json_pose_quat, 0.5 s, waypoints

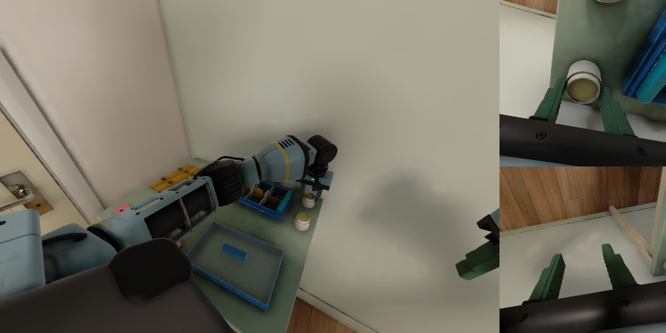R 496 -128 542, 14 4 -99, -24 97 0, 50. L 691 202 373, 15 2 -99, -21 98 -1, 44. Base. Head 41 32. Camera 181 59 802, 64 56 -53, 66 -75 0
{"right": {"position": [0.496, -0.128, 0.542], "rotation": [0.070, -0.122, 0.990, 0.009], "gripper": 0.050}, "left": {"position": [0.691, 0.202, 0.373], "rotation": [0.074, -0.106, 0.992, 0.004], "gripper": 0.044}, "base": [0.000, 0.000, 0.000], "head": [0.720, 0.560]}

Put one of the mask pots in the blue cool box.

{"left": {"position": [0.675, 0.240, 0.436], "rotation": [0.075, -0.101, 0.992, 0.004], "gripper": 0.035}, "head": [0.721, 0.560]}
